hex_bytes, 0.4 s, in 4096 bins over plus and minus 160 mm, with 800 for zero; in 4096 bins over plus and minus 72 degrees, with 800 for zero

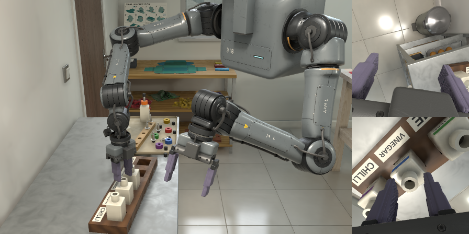R -189 644 1107, 0 100 0, 64 0 77, 40. L 23 498 809, -27 94 -20, -89 -17 42, 94. Camera 1640, 0 36 93, 100 1 0

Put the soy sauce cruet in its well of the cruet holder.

B439E87097FA802711876800800800800800800000
